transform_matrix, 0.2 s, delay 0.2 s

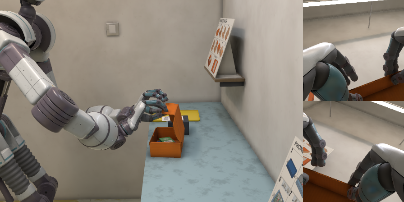R 700 -135 961, 98 20 -10, 10 2 99, 0, tips 21 48 153, 29 66 154, 4 65 153. L 704 -23 961, 83 -54 -9, -8 5 -100, 31, tips 21 -32 153, 30 -83 155, 6 -84 155. Base. Camera 604 -1655 1388, 3 97 -24, 100 -4 -3
right matrix: -0.198 0.098 0.975 0.700 0.980 0.024 0.197 -0.135 -0.004 0.995 -0.101 0.961; gripper: 0.000; thumb: 0.021 0.048 0.153; index: 0.029 0.066 0.154; middle: 0.004 0.065 0.153
left matrix: -0.545 -0.078 0.834 0.704 -0.838 0.050 -0.543 -0.023 0.001 -0.996 -0.093 0.961; gripper: 0.031; thumb: 0.021 -0.032 0.153; index: 0.030 -0.083 0.155; middle: 0.006 -0.084 0.155
base: 0.000 0.000 0.000

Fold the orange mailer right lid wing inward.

right matrix: -0.195 0.102 0.976 0.701 0.981 0.022 0.193 -0.136 -0.002 0.995 -0.104 0.958; thumb: 0.023 0.067 0.146; index: 0.029 0.056 0.150; middle: 0.007 0.052 0.146
left matrix: -0.547 -0.084 0.833 0.722 -0.837 0.052 -0.545 -0.026 0.003 -0.995 -0.099 0.962; index: 0.030 -0.084 0.155
